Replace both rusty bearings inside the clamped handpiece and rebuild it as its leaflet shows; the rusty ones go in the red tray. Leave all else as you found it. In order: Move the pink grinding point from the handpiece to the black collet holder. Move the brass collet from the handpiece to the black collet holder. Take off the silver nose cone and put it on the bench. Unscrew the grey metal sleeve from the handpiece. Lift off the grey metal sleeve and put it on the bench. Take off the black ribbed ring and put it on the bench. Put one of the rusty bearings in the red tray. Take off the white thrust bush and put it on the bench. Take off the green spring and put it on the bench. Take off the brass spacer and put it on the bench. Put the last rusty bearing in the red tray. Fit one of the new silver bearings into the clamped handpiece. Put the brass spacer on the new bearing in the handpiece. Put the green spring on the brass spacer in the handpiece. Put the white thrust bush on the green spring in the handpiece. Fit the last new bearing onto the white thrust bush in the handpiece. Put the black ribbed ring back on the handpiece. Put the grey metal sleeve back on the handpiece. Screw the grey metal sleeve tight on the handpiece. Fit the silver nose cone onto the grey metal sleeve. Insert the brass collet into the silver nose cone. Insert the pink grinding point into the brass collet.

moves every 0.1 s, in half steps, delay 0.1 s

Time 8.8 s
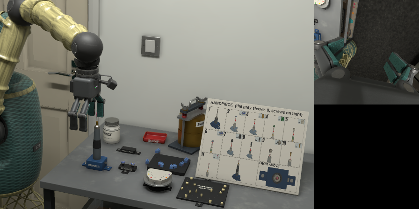C520 R458628554500600500474500404112e386560651

hold
Re489494490
Re473486478
Re461482467
Re463484471
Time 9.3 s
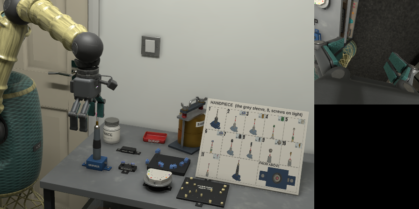C520 R458628554500600500474500403112e383559648

R499498502
hold
hold
hold
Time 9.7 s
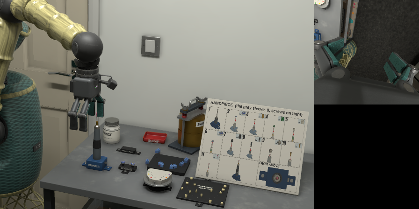C520 R458628554500600500474500403112e379557645

hold
hold
B496500505
B486500518
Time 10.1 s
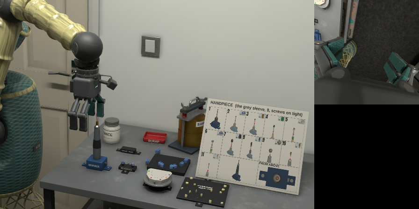C520 R458628554500600500474500403112e379557645

R498498504 B473499534
B462498549
R498496508 B453497560
B447497567
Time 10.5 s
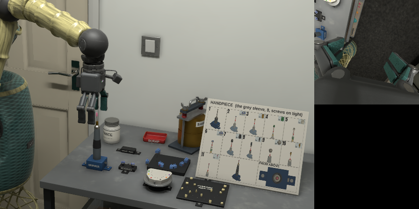C520 R460628572500600500485500401112e373557651

B444496570
B444496570
B448497563
B455498554
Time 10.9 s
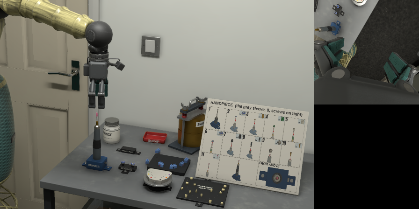C520 R459627605500600500506500400112e358557664

B465498544
B477499529
R504502500 B489499512
R501502494
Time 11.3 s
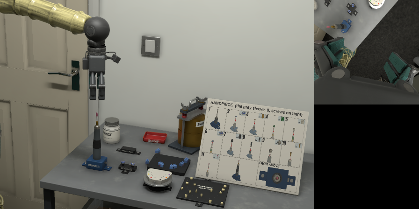C520 R455627622500600500517500401112e346557670

hold
hold
hold
hold
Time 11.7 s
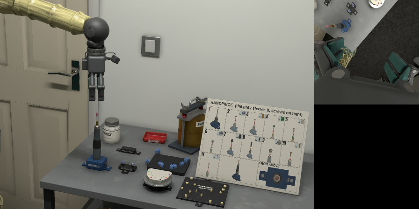C520 R455628621500600500517500401112e345557669

hold
hold
hold
hold
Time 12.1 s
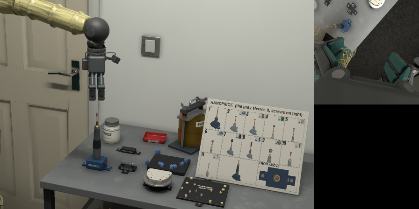C520 R455628621500600500517500402112e345557669

B500500500
R500502500
R501508503501502503500e502500492
R501516507500504504500e505498485
R504526511501506507500e507496477
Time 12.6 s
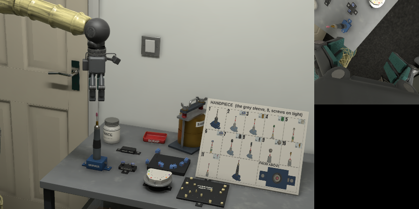C520 R455629622499600500516501401112e345557669

R504532513500510509500e509496469
R503540517499512511500e511496461
R503546521501512512500e512496453
R503548526501512512500e516498445
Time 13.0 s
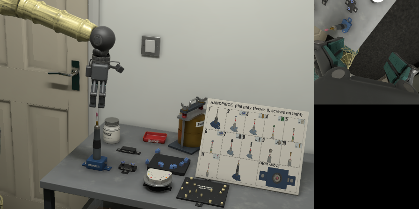C520 R456637625492600500509501400112e348556663

R503550530498514513500e517498439
R502550537496514512500e518500433
R500548540495514511500e517502426
R498542544496514509500e517504421
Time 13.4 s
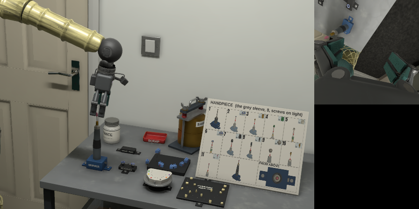C520 R456648632483599500499499400112e351556650

R499536547495516506500e518506419
R497532550494516504500e516508419
R497526552495514502500e515512416
R497516552495514497500e514514418
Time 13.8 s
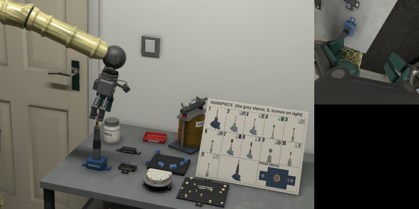C520 R456655642479598497488494401112e355557634

R497508550496514494500e511516419
R497500547497516492500e511518419
R497494546498516490500e510520422
R496488543499514488500e507522428
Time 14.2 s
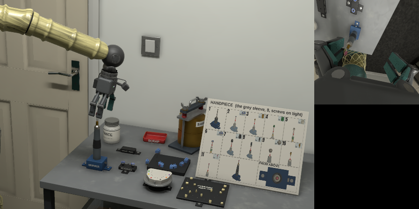C520 R455656653483598495476491403112e358561617

R496482540502514487500e505522431
R497478537503514486500e504522437
R498478530504512488500e505520445
R496480525504512488500e504520451
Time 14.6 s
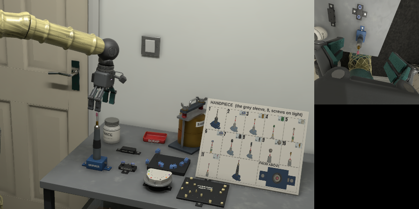C520 R455653661492600497466494406112e360565604

R496480521503510490500e503518459
R496482516504508493500e503514468
R498486513504506493500e501510476
R501492507e501506485
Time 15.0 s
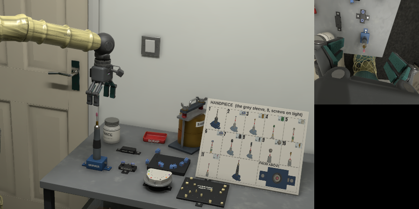C520 R454649665499600499459499409112e360569595

R498496504501502498500e501504494
R499498502
hold
hold
R500500500500500500460
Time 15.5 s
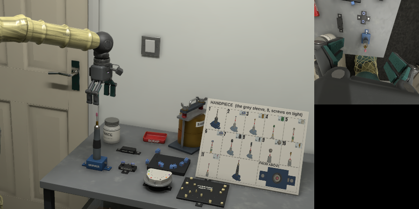C520 R454648665500600500458500409112e360569593

R500508500500500500460
R500518500500500500460
R498524499500500500460
R498524499500500500460
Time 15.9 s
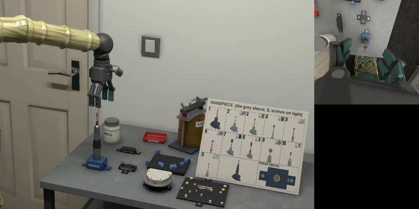C520 R454650665500600500458500409070e361570593

R497524501500500500463
R499526502
R502526501
R500524500e510508494
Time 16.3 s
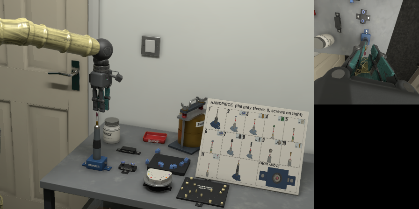C520 R454655665500600500458500409018e362570593

R500524500
R500524500
R499522502
R499518502
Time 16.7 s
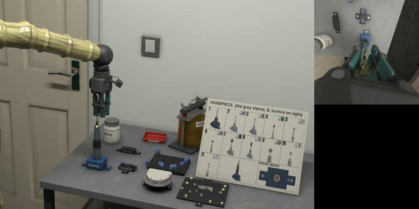C520 R454661665500600500458500409018e364571592

R500510500
hold
hold
R499498502500500500481
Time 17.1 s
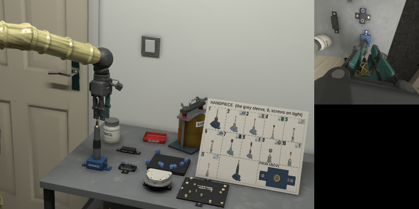C520 R454663665500600500458500409018e364572593

R499500502
hold
hold
hold
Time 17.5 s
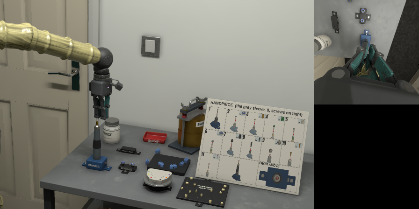C520 R454663665500600500458500409005e364572593

hold
R498496499
R498492499
R499490502
R499490502
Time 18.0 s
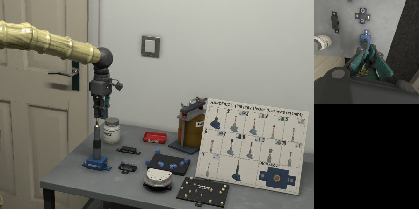C520 R454663665500600500458500409005e364571592

R499490502
R500490500
R500490500
R500488500
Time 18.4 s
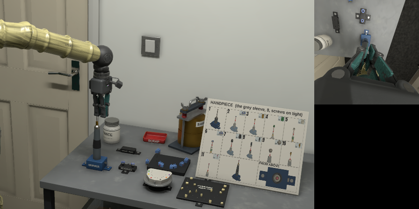C520 R454661665500600500458500409005e363571593

R499488502
R499488502
R501482503
R507476508e504500502
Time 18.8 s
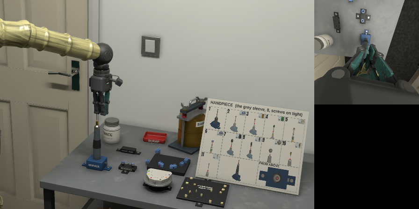C520 R454658665500600500458500409005e363571593

R522476524
R539486544499498502500
R556498563
R565510575e567510571
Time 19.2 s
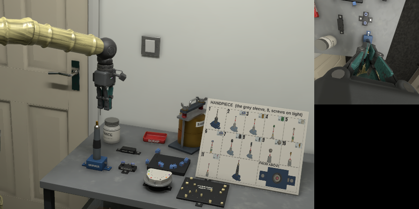C520 R458654670499600500458500409005e367570598

R569522577e572518571
R568534574502500501500e573522572
R563548571e572526567
R560560568e569532563
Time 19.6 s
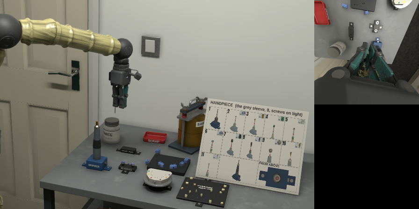C520 R473658686498600500458499409005e382573614

R553572560e564536556
R546580552e560538550
R537590543e555538543
R530596533500500500500e551540537
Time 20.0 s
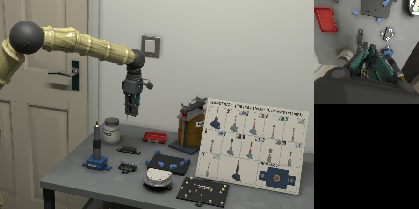C520 R484673699497600500458499409005e396581627

R522596522e545538527
R513588515
R505574507502500501500
R501560503
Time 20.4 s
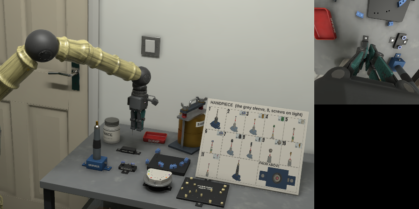C520 R489693704497600500458498409005e406589634

R500544500
R500528500
R499512502
hold
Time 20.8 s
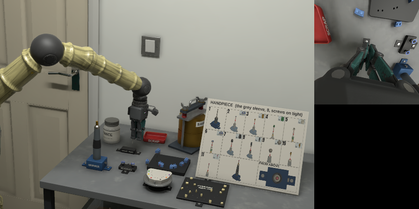C520 R490703705496600500458499409005e409592635

hold
hold
R499510497
R497520496e508508493
R497522496
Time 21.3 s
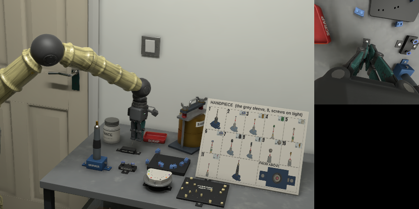C520 R490704705497600500458499409005e409593635

R499518497
R500514500
R499512502
R499514502
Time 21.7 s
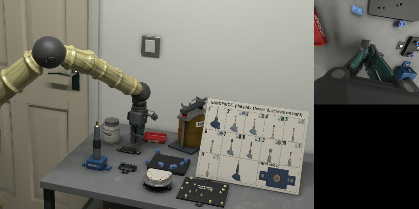C520 R489708704496600500458499409005e411594635

R500512500
hold
R500500500
hold
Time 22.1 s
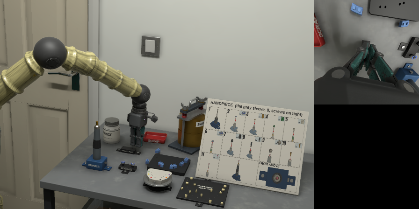C520 R490710704497600500458499409005e411595635

hold
R500508500
R500516500
R499516502
R500512500
hold
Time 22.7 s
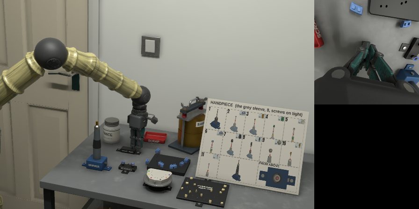C520 R490712704496600500458499409005e412596636

hold
R500508500
R498504499498500499513
hold
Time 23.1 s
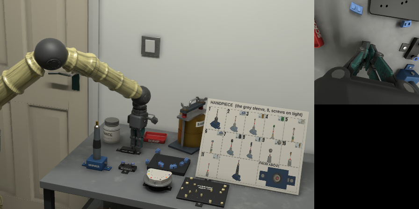C520 R490712704496600501458499409005e412596635

R500500500
hold
R500494500
R499484502
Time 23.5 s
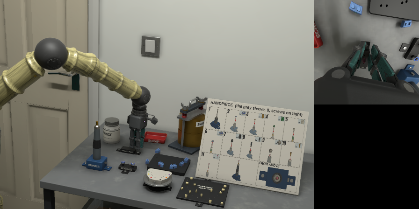C520 R489712704496600500459498409019e412596636

R499468502
R498446499e484484488
R498430499501500498500e477478484
R493414492e467468481
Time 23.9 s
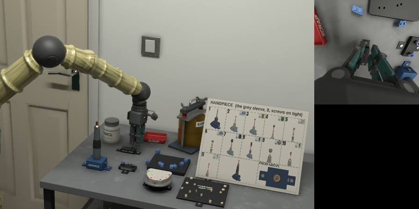C520 R489706704496600500458498409019e410593635

R487402487500500500503e460462478
R478398478e453458470
R470404467498500499500e447456463
R459410457e441456453
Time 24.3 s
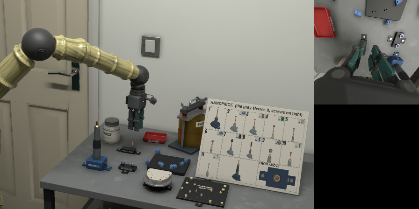C520 R487686701497600500459499409022e401586630

R450418448500500500500e436458444
R443432440500500500500e433462438
R437444433e429468431
R433458429500500500500e428474429
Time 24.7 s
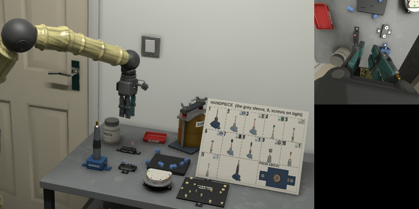C520 R477669690499600500459500409022e388576618

R432468426e427478426
R434480427498500499500e433484429
R437494433e439492434
R449506446
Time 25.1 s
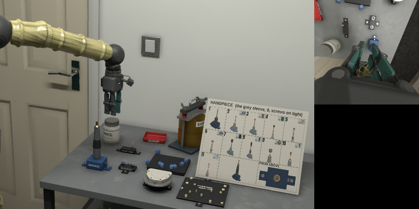C520 R462661675500600501459500409022e372572602

R462514459
R480520477500502500500
R491522491
R498514499
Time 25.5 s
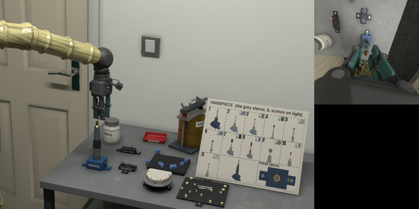C520 R454664666500600501458501409022e365571593

R499504502
hold
hold
R499510502
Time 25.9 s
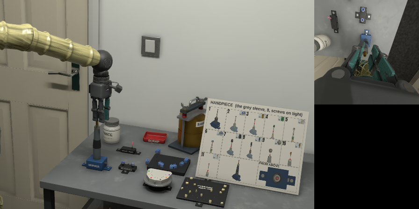C520 R454666665500600500458500409022e365571593

R499520502
R499524502
R500520500e508506497
Re506506496
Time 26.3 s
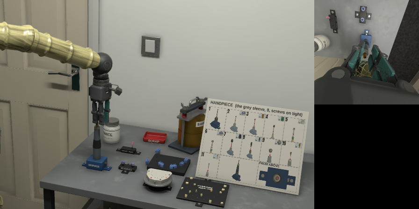C520 R454669666500600500458500409022e366572593

hold
hold
R497500501500500500478
hold
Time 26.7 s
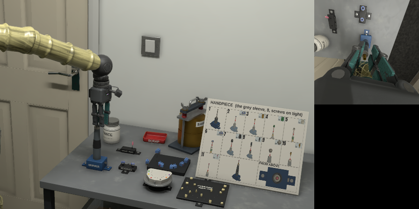C520 R454670665500600500458500409022e366572593

hold
hold
hold
hold
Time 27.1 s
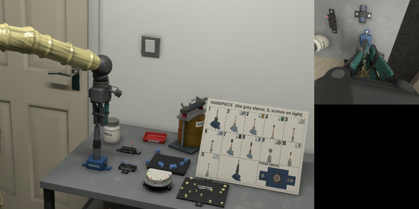C520 R453670665500600501458501409008e366572593

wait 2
R500484500
R499468502498498499500
R502458505498490499500
R503458513500482500500e503502495
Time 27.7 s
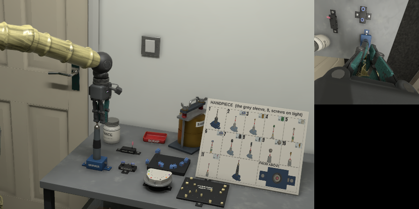C520 R454666666500600500459500409008e365572593

R510470525500474500500e519508498
R516488535498466499500e531512509
R521496544498462499500
R519498547500460500500
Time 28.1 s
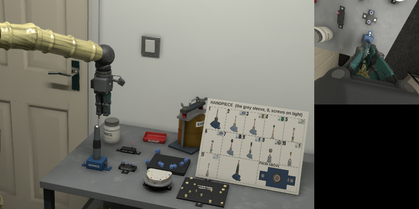C520 R456661671501600499480499402008e368573593

R518502545500460500500
R519506543500462500500
R519508543498462499500e541518516
R518508545498460499500
